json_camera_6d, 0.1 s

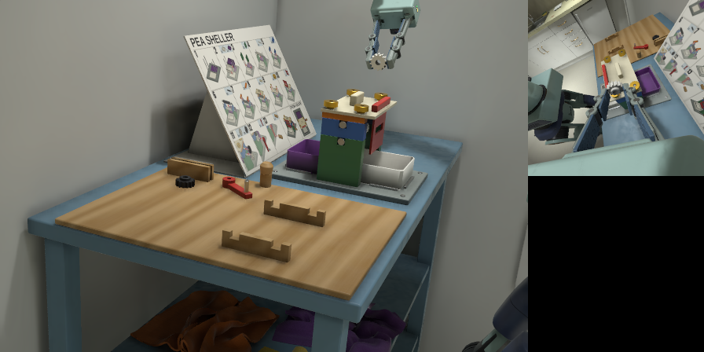R 248 -249 1362, -30 80 -52, -89 -5 44, 31. Base. Camera 1262, 6 -95 -31
{"arm": {"position": [0.248, -0.249, 1.362], "rotation": [-0.327, -0.598, -0.731, -0.895, -0.054, 0.444], "gripper": 0.031}, "base": [0.000, 0.000, 0.000]}

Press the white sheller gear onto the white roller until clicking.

{"arm": {"position": [0.252, -0.235, 1.406], "rotation": [-0.177, -0.674, -0.717, -0.915, -0.156, 0.372], "gripper": 0.001}, "base": [0.000, 0.000, 0.000]}
